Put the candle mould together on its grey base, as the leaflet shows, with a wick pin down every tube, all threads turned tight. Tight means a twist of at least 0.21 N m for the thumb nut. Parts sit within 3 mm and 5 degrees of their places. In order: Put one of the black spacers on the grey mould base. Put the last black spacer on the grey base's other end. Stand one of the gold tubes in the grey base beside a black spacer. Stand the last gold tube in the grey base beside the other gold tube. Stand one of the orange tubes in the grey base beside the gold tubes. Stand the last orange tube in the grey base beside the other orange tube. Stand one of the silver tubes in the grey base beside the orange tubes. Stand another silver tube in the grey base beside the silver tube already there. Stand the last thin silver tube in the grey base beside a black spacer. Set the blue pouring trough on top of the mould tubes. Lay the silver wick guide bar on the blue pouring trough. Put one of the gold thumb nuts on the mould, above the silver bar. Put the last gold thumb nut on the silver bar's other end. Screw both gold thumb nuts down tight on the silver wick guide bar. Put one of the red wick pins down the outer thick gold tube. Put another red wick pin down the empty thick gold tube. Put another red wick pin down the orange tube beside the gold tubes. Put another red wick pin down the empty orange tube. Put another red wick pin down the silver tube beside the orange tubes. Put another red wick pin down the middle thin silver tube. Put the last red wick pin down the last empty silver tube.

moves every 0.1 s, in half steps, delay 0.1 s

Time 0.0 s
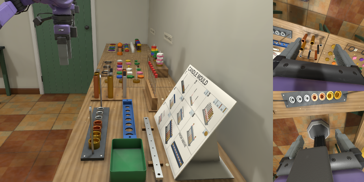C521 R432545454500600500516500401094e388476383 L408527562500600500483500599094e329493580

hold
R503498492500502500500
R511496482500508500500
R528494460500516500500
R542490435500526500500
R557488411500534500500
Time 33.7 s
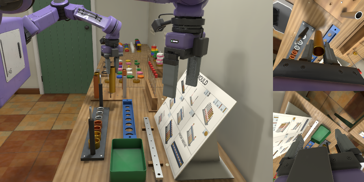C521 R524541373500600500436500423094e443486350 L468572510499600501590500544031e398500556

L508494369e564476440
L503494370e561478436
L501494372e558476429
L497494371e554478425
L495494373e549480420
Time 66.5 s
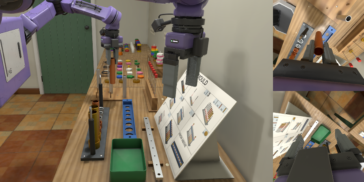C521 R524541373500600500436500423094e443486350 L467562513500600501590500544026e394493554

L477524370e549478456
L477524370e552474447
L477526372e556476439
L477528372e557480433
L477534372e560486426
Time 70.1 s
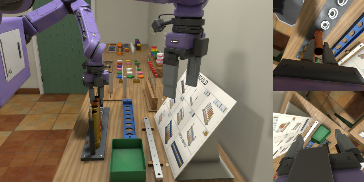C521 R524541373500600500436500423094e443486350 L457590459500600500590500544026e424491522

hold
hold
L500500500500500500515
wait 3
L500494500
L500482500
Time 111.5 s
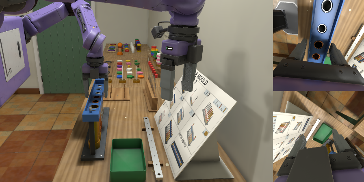C521 R523547380500600500429500429079e444486351 L457581459500600500600500507066e422493528

R482578596500536500500 L501416537e460472531
R482580596500538498493 L504422566e450482552
R482580598502538498500 L507444593e443498567
R482580598502538498492 L508464611e440510572
R482580596500536500500 L508478621e438520574
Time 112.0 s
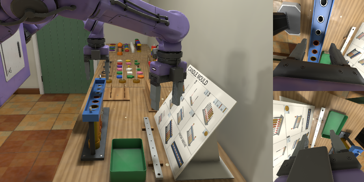C521 R519566402500600499412500453065e450491359 L458564469500600499600500507066e413487536

R483582594500536500494 L508480623e436524570
R486586589500534500500 L506480623e438526562
R487592583502532498496 L506482623e439528556
R489600573502528498500 L508482621e442530548
R489606561502524498500 L508482621e446530541
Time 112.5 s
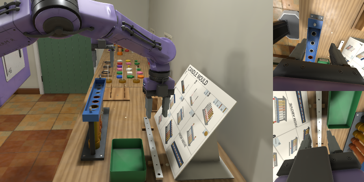C521 R515585423500600499402499480047e456500373 L460559497500600499600500507066e398493552

R492606541500518498500 L508480621e449530535
R497600526500512498500 L508482623e454528530
R500578510 L508484623e461528525
R499552504 L508488623e466526520
R500526498 L508492623e472526517
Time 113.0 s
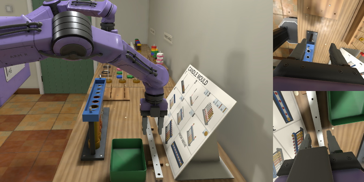C521 R514608433500600499400500493047e459514383 L462554525500600499600500507066e386500561

L508498621e477524514
L506512613e486524512
L504524598e490524510
L504532568
L504530535
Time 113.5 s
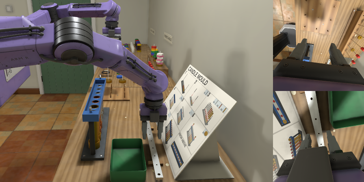C521 R514612432501600500400500493047e460516383 L464555551500600499600500507066e381506564

L502520513
L500508502
hold
hold
hold
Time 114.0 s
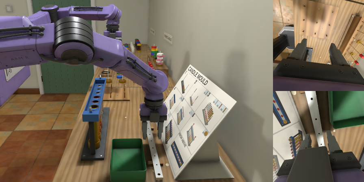C521 R514612432501600500400500493047e460516383 L464559556500600500600500507066e381508565

R500512502
R498522502500500500485
R498530502
R500528500
R498520500
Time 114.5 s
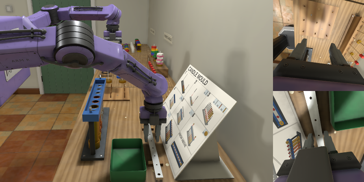C521 R513616433500600500400500493032e460518384 L464559556500600500600500507066e381508565

R500508500
hold
hold
hold
R500500500500500500478
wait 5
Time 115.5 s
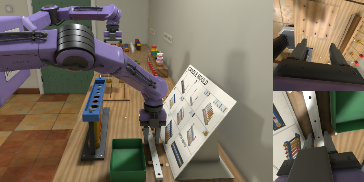C521 R513617433501600500400500493032e460520384 L464559556500600500600500507066e381508565

hold
hold
R500492500
R500480500
R496454501
R489424504
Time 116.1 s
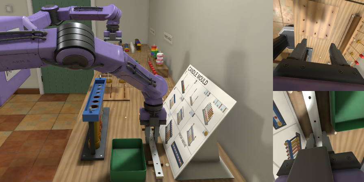C521 R513616433500600500400500493022e460519384 L465559556500600500600500507066e381508565

R474400511e486422485 L498500500
R454392520e479412482
R432396528e475412489
R416404536e472418489
R407414542e469424494
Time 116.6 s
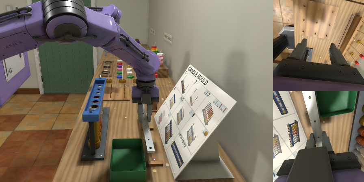C521 R504594437501600500400501493022e457502380 L464559556500600500600500507066e381508565

R402422545e466432498
R398428546e465438504
R396432546e464442506
R394436548e464446510
R391440549e463452514
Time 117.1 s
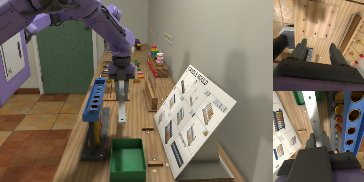C521 R482577448501600500400501493022e449486380 L464559556500600500600500507066e381508565

R392448547e464460518
R396458546e468466521
R418478538e478478520
R449502525e491494519
R475516512e500504512
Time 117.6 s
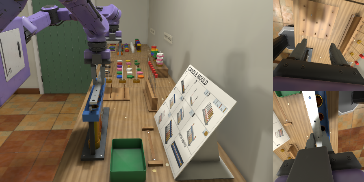C521 R459567458501600500400501493022e441477384 L464559556500600500600500507066e381508565

Re503504505
hold
hold
hold
hold
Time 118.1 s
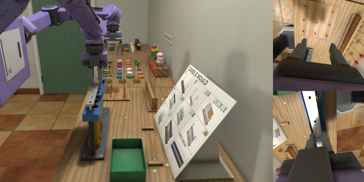C521 R458569459500600500400500493022e441478385 L464559556500600500600500507066e381508565

hold
hold
R498502500
R498504502
R498508502
R500508502
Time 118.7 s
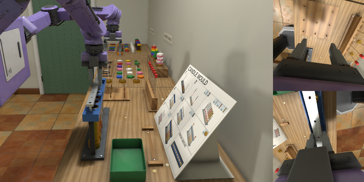C521 R458570459500600500400500493022e441478385 L464559556500600500600500507066e381508565

R500510500
R500510500
R500512498
R498512500
R498512500
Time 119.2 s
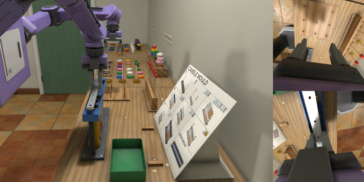C521 R458573459500600500400500493022e442479386 L464559556500600500600500507066e381508565

R500510500
R500510500
R500510500
R500510500
R500510498
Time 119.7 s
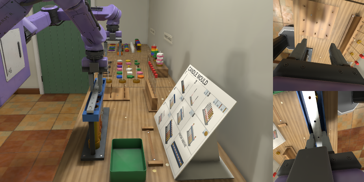C521 R458576459500600500400500493022e443480387 L464559556500600500600500507066e381508565

R500510498
R498508500
hold
R500498500
hold
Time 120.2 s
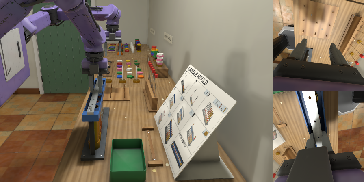C521 R458577459501600500400501493022e444481388 L464559556500600500600500507066e381508565

hold
hold
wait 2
R498500500500500500510 L500490500
R498498500 L500480500
R498488500 L500460500
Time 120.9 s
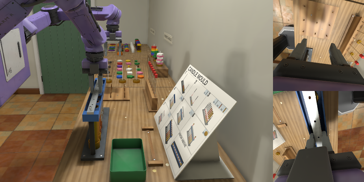C521 R458577459500600500400500493022e444481387 L464559556500600500600500507066e381508565

R500474498 L500442500
R509450494 L500432498
R521430487 L500434498
R543424473 L498452498
R568428460 L500472500
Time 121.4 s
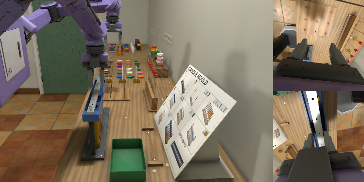C521 R459569458501600500400501493032e442478384 L464547556500600500600500507066e382503563

R589444447 L500490500
R598458445e503500464
R593478446e507506473
R582494452e511512482 L500500500
R555510465500500500500e512514488
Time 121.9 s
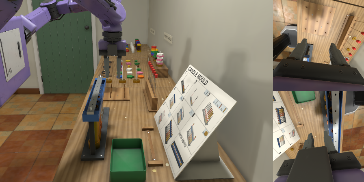C521 R478557447500600500400500493032e442477375 L464543556500600500600500507066e382501563

R530518481
R512516492
hold
hold
hold
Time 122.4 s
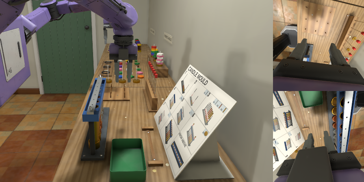C521 R486559442500600500400500493032e444479374 L464543556500600500600500507066e382501563

hold
B500500505
B500500515
B500500526
R497500504 L497500504 B500500537
R497500506 B500500546
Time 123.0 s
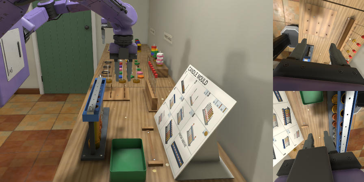C521 R485559447500600500401500489032e446479377 L460543559500600500599500511066e377501563

L495500503 B500500554
B500500561
B500500568
B500500573
B500500577
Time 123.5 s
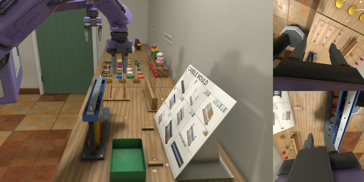C521 R479559473500600500405500468032e456479396 L430543578500600500595500531066e349502564

R498498502 B500500579
L498498500 B500500580
B500500580
B500500578
R500500498 B500500574
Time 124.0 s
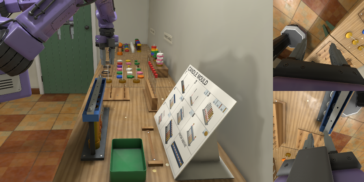C521 R461559507500600500418500442032e462479426 L384543592500600500582500558066e310502555

B500500569
B500500563
L502500498 B500500556
R502500498 B500500548
B500500539
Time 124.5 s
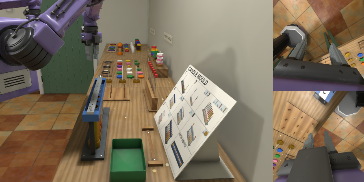C521 R440559530500600500436500424032e460479452 L343543593500600500565500576066e281502539

B500500529
R502500498 L504498501 B500500518
B501500508
R504500499 L506500499 B507500501
B519500499
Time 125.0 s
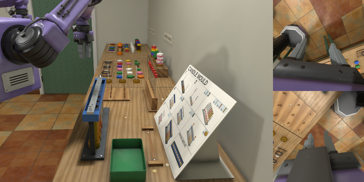C521 R430559537500600500443500418032e458479462 L328543591500600500557500582066e272501531

B534500500
B547500501
L504506513 B555500501
B559500501
B558500501
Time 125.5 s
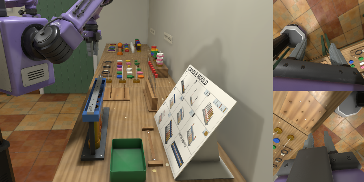C521 R439559554500600500443500418032e467479478 L338543608500600500557500582066e281501548

B554500501
B545500500
B533500500
B519500500
B507500497
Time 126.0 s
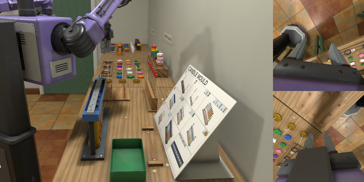C521 R452560578500600500443500418032e480480502 L351544632500600499557501582066e293501571

B500500486
B498500469
R505500497 L504498499 B499500453
L511502504 B500500441
B501500434
